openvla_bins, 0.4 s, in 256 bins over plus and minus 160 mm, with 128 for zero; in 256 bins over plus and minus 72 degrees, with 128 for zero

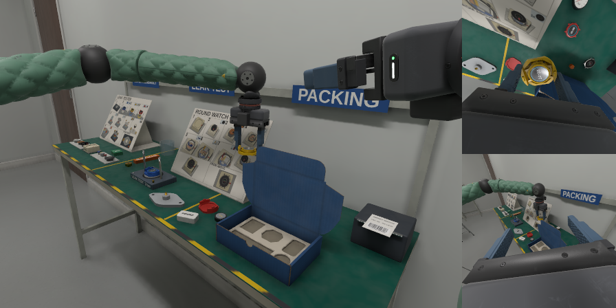R 148 -93 294, -19 -21 96, 97 -20 15, 110. L 55 -20 815, -1 95 32, 84 18 -52, 65. Base. Camera 438, 1 -95 -31

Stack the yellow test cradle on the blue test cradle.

128 128 128 128 128 128 255 57 115 165 128 140 132 125 128 128 128
